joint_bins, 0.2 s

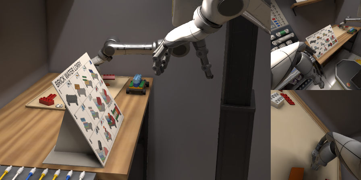R joints 10 25 -11 84 20 -51 -2, 626 -395 8, 3 -14 -99, 98 22 0, 14, tips 16 28 121, 18 70 123, 7 47 76, -11 43 67. L joints -56 20 83 136 117 -103 -27, 30 500 345, -7 -33 -94, -98 19 0, 104, tips 9 10 133, 25 -112 135, 6 -113 135, -11 -113 131. Torso joints 873. Base. Camera -87 1430 578, 24 -92 -30, -97 -26 2

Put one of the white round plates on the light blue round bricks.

128 129 129 132 128 124 129 0 128 128 128 128 128 128 128 128 127 128 129 127 128 128 128 128 128 128 128 255 128 128 128 128 128 128 128 128 128 128 128 128 128 128 128 128
